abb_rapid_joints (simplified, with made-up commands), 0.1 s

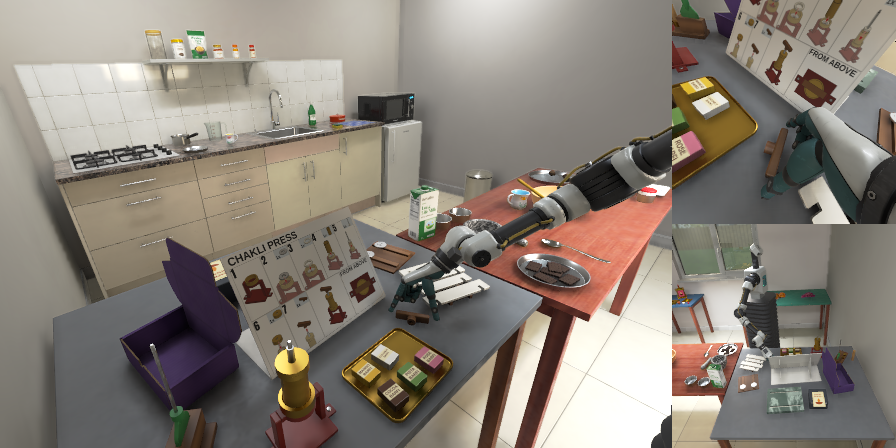R joints -14 46 70 56 -20 31, 350 -573 22, 28 31 -91, 74 -67 0, 71, tips 15 -12 123, 15 104 124, 6 43 75, -10 40 66, -21 39 60. Torso joints 455. Base. Camera 770 -4 594, -33 -85 -41, -93 38 -5
MoveAbsJ [-13.8,45.5,70.1,56.1,-19.6,30.9], v10, fine, tool0;
g_MoveTo 70.8;
Set_thumb [14.9,-12.1,123.0];
Set_index [15.4,104.0,124.3];
Set_middle [6.0,43.4,74.6];
Set_ring [-9.8,40.5,66.4];
Set_little [-21.0,38.9,59.7];
Set_torso [455.5];
Set_base [0.0,0.0,0.0];

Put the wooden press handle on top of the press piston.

MoveAbsJ [-13.4,45.0,69.7,55.7,-19.6,30.6], v40, fine, tool0;
g_MoveTo 71.1;
Set_thumb [14.9,-11.7,123.3];
Set_index [15.8,105.4,124.2];
Set_middle [6.3,43.3,75.1];
Set_ring [-9.9,40.6,65.8];
Set_little [-20.7,38.8,59.8];
Set_base [0.1,0.0,0.0];
